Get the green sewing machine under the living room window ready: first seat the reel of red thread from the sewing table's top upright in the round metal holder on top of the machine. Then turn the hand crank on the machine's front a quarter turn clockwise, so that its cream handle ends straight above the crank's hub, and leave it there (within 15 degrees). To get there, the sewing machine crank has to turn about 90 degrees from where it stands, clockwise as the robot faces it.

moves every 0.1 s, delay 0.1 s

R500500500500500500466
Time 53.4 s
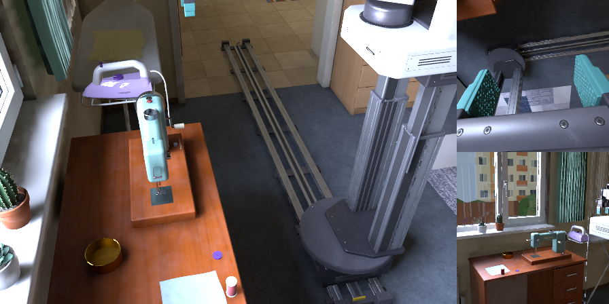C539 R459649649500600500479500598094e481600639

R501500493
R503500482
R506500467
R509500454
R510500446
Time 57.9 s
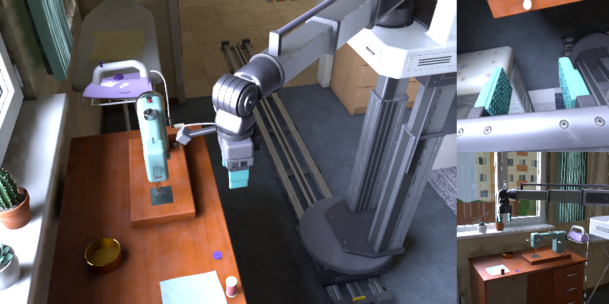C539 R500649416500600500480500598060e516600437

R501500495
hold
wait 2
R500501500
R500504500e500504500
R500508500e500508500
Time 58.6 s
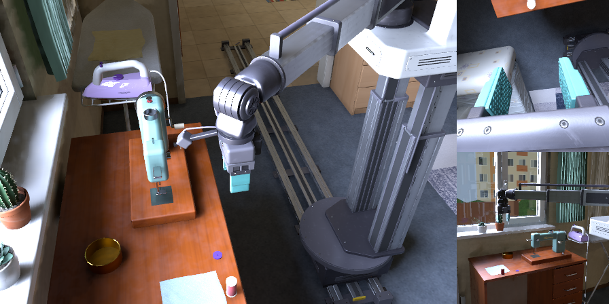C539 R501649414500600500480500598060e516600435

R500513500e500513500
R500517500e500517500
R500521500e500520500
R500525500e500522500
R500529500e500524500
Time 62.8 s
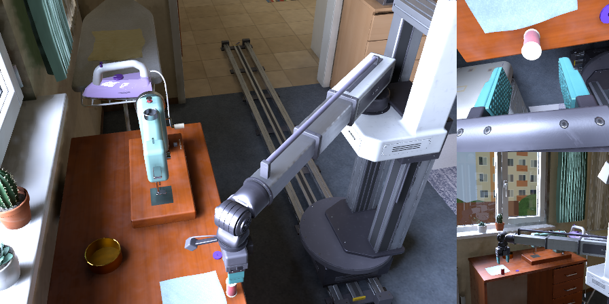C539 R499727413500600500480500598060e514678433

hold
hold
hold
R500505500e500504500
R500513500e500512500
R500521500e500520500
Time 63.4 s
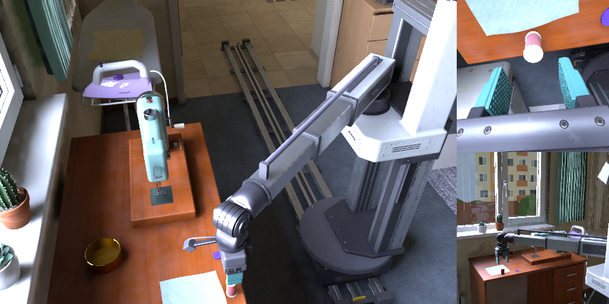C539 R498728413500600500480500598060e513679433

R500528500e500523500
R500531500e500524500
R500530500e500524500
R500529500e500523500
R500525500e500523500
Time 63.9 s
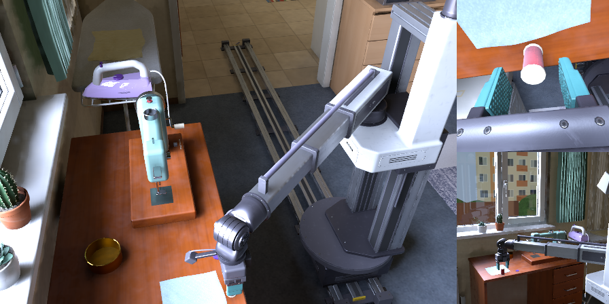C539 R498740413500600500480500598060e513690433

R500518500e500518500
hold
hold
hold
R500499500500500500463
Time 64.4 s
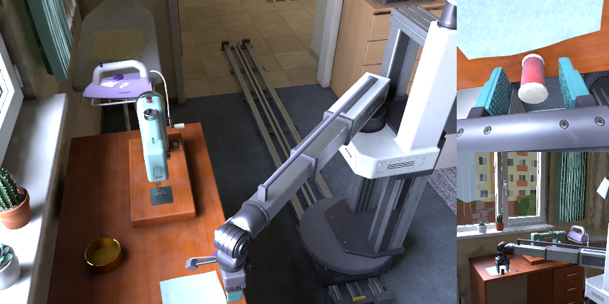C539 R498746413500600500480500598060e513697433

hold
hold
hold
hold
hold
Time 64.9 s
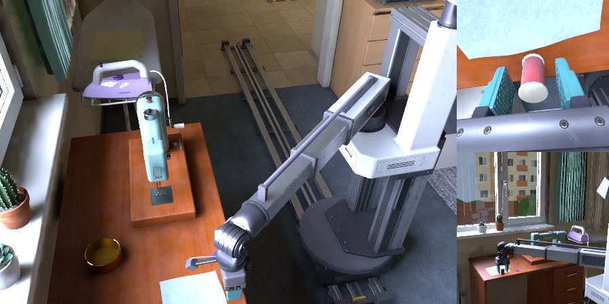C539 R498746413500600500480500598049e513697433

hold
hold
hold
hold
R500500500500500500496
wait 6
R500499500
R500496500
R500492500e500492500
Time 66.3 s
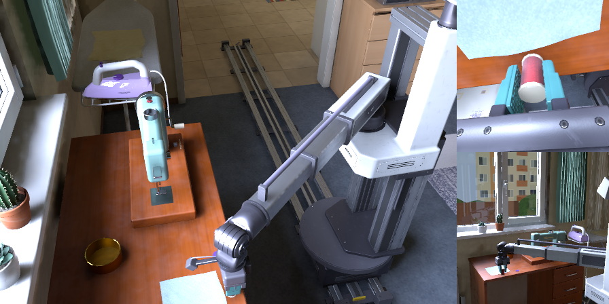C539 R498746413500600500480500598026e513697433

R500487500e500487500
R500482500e500482500
R500477500e500479500
R500474500e500477500
R500470500e500476500
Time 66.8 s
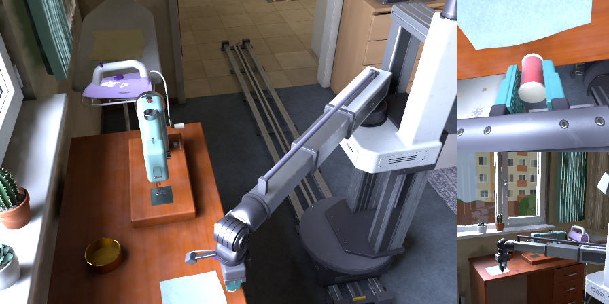C539 R498738413500600500480500598026e513690433

R500469500e500476500
R500470500e500477500
R500470500e500477500
R500470500e500476500
R500471500e500477500
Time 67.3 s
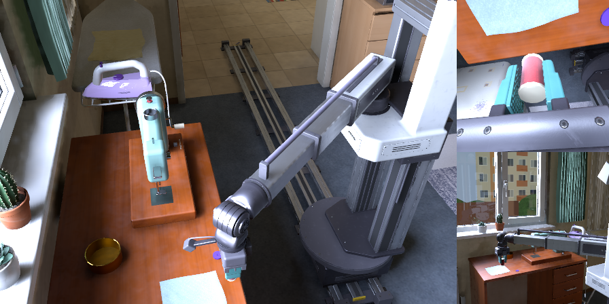C539 R498726413500600500480500598026e513677433

R500469500e500477500
R500469500e500477500
R500469500e500477500
R500469500e500477500
R500469500e500476500
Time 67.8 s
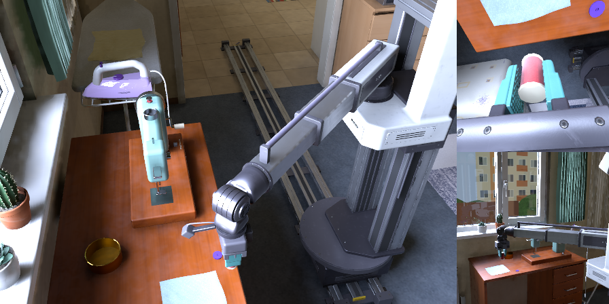C539 R498713413500600500480500598026e513665433

R500469500e500476500
R500469500e500476500
R500470500e500476500
R500470500e500477500
R500470500e500477500
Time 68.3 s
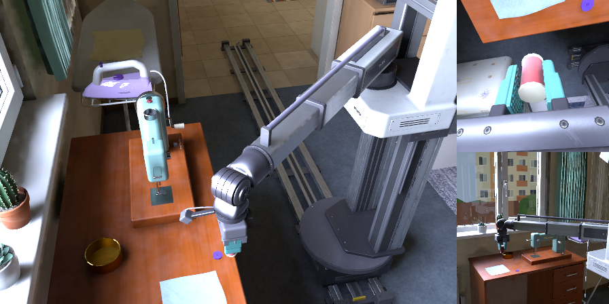C539 R498701413500600500480500598026e513652433

R500470500e500476500
R500469500e500476500
R500470500e500477500
R500470500e500476500
R500471500e500477500
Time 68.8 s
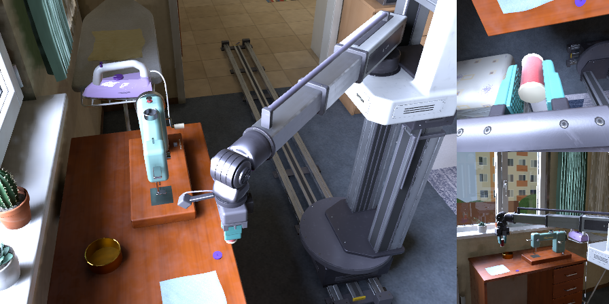C539 R498688413500600500480500598026e513640433

R500474500e500476500
R500478500e500478500
R500485500e500485500
R500492500e500492500
hold
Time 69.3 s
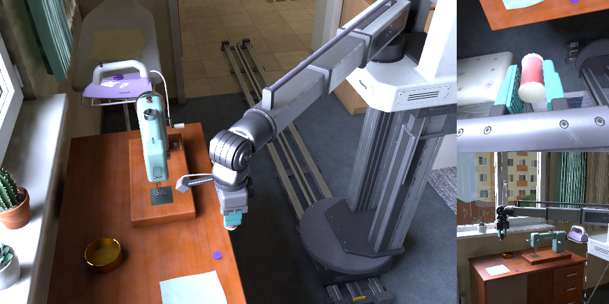C539 R498677413500600500480500598026e513628433

hold
hold
R495500510
R489500522
R481500537
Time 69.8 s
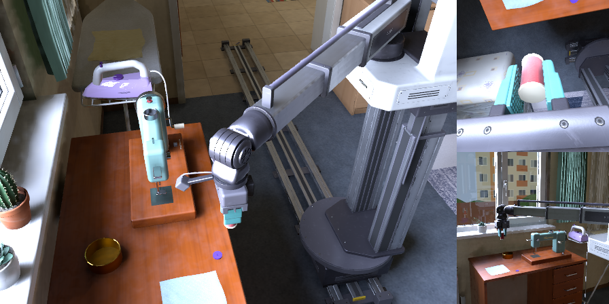C539 R497677414500600500480500598026e513628434

R476500546
R474500551
R474500552
R474500551
R474500552
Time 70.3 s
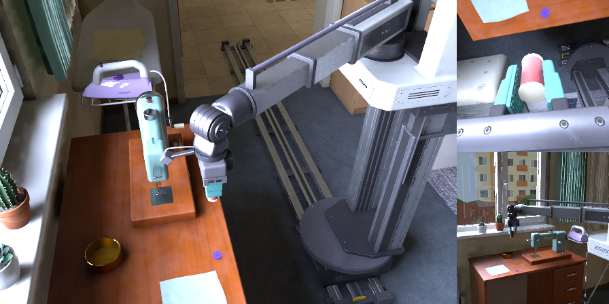C539 R486677436500600499480501598026e504628455

R474500551
R473500552
R473500551
R473500551
R473500551
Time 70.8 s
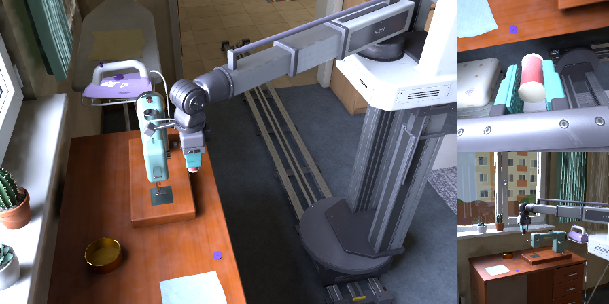C539 R472677463500600499480501598026e492628478

R473500552
R473500552
R473500551
R473500551
R472500551
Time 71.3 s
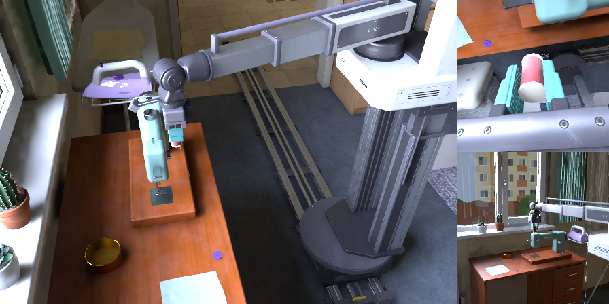C539 R459677489500600499480501598026e481628501

R472500551
R472500551
R473500550
R473500549
R476500543
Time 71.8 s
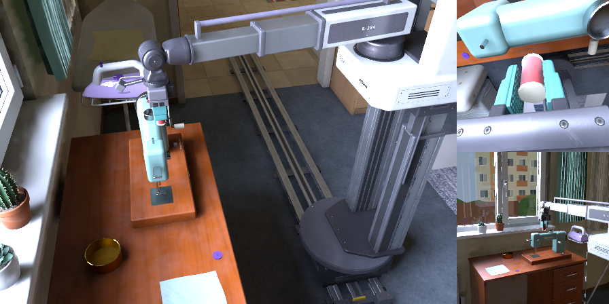C539 R445677516500600499480501598026e468628524

R480500536
R485500526
R490500518
R494500510
R497500506
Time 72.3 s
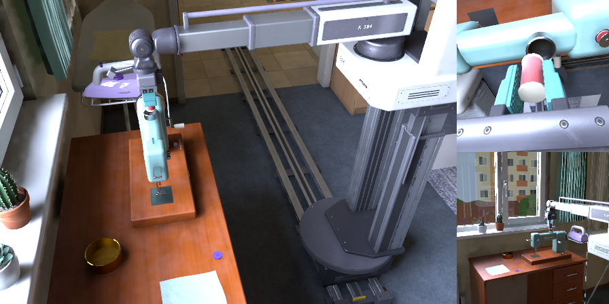C539 R435677532500600500480500598026e460628538

hold
hold
hold
R499500501
R498500502
hold
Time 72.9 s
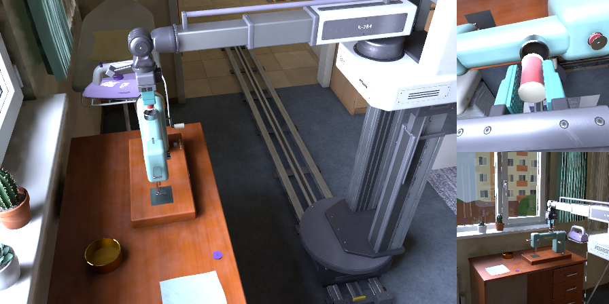C539 R435677534500600500480500598026e459628539

hold
hold
R500502500
R500509500e500509499
R500517500e500517500
R500521500e500521500
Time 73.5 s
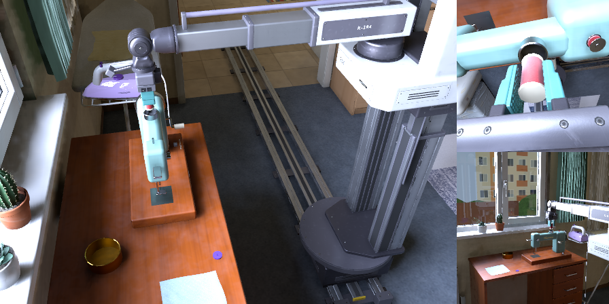C539 R434678534500600500480500598026e459629540

R500519500e500519500
R500511500e500511499
hold
hold
R500500500500500500524
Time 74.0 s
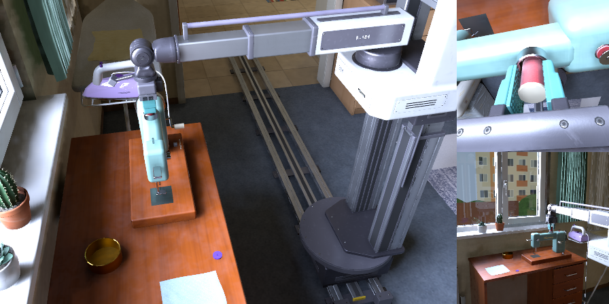C539 R434685534500600500480500598026e459636540

hold
hold
hold
hold
hold
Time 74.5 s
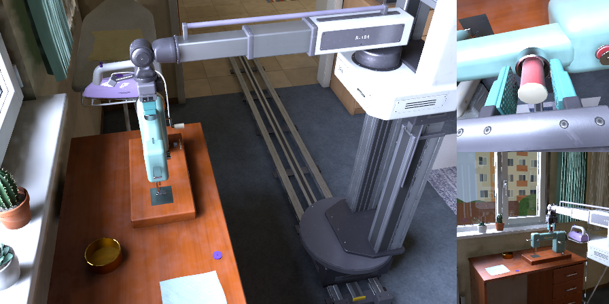C539 R434685534500600500480500598047e459636540

hold
R505500501
R513500503500500502500
R522499506499500507500
R528498509497500512500
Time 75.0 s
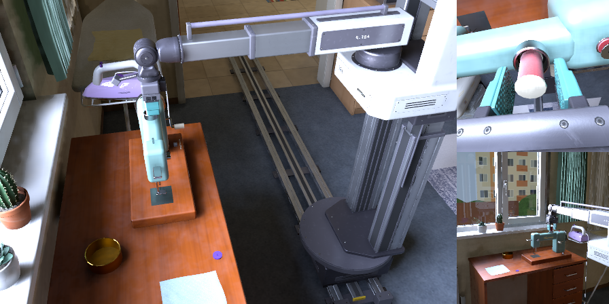C539 R438685535497600500480500598050e462636540

R528497511497500515500
R525495511497500517500
R520493511497500517500
R518492512496500517500
R516490513496500517500
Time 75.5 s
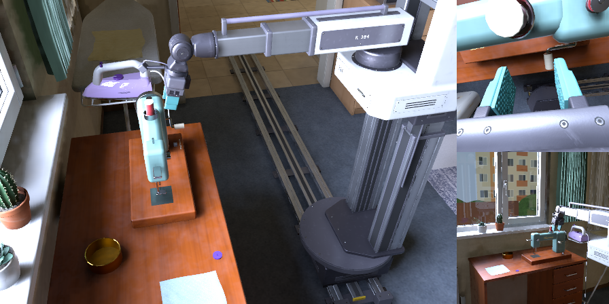C539 R450683541470595494480500598050e487636547

R514488514496500517500
R511488513497500515500
R508490511498500512500
R505492507498500509500
R503494505499500506500
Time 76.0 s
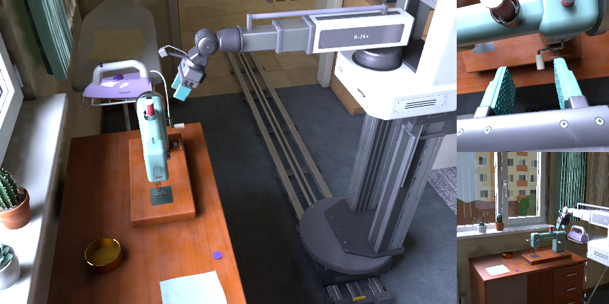C539 R456677547448584489480500598050e505636556

R502496503499500504500
hold
R500500501500500500500
hold
hold
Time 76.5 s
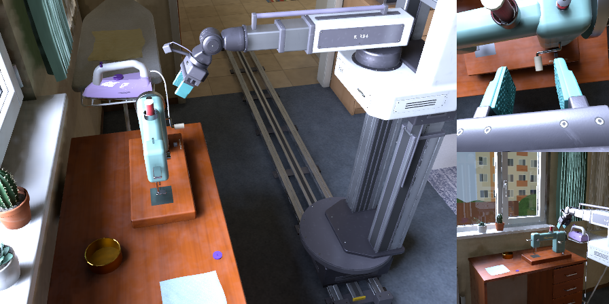C539 R457676548444582488480500598050e509636557

hold
R500504499e500504499
R500511499e500511499
R500518500e500518500
R500524500e499521500
R500530500e497523499
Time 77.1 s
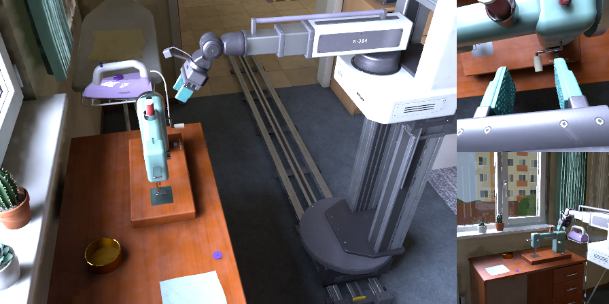C539 R457681548444582488480500598050e509640557

R500530500e497524499
R500529500e499524500
R500529500e499523500
R500528500e500523500
R500528500e500523500
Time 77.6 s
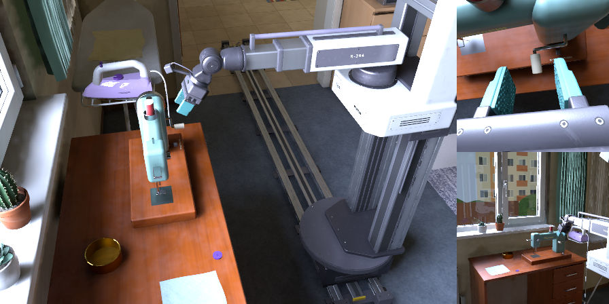C539 R457694548445583489480500598050e508652557

R500528500e500524500
R500528500e500524500
R500528500e500523500
R500527500e500523500
R500526500e500523500
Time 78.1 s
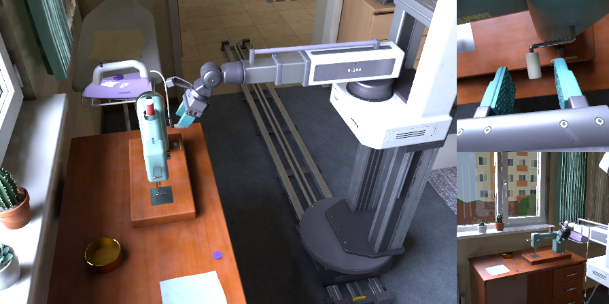C539 R457707548445583489480500598050e508665557

R500522500e502523500
R500515500e502516500
hold
hold
R500499500500500500480
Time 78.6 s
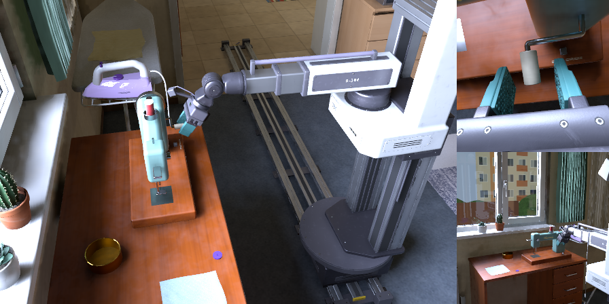C539 R456714548444582488480500598050e509674557

R497500500
R494500499500500501500
R493499499
R495499499
hold
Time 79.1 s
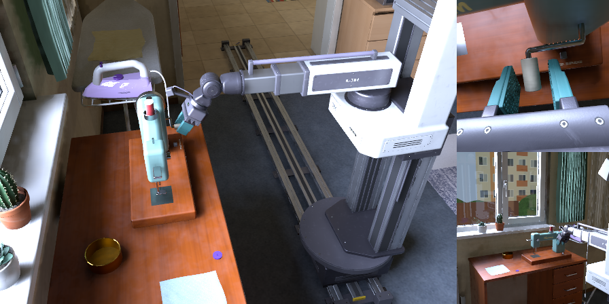C539 R454714547443581488480500598033e507674557

R499500500500500500486
hold
hold
R500500500
R500498500499500502500
R499494500499500506500
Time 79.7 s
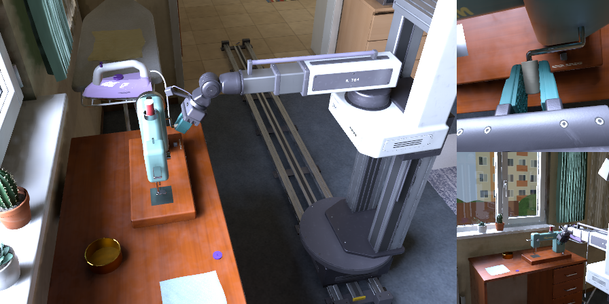C539 R454714547443581488480500598018e506674557

R498488501498500511500
R497483503497500515500
R496481506497500517500
R496480509497499516500
R496482512498500514500
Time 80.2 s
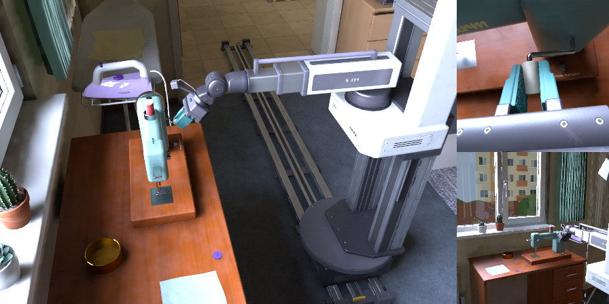C539 R453708548429569485480500598018e512674559

R495484515498500511500
R495488517499500509500
R495491520499500507500
R495494519500500505500
R495498517
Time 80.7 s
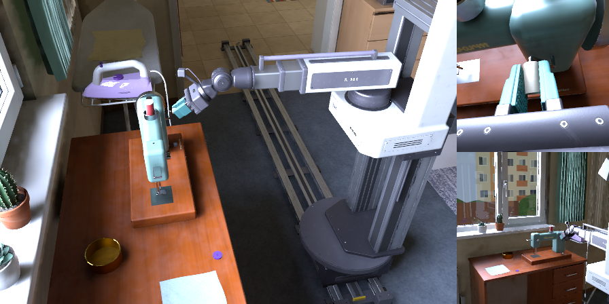C539 R451700555418554483480501598018e516674565

R496500512
R497500508
R498500505
hold
hold
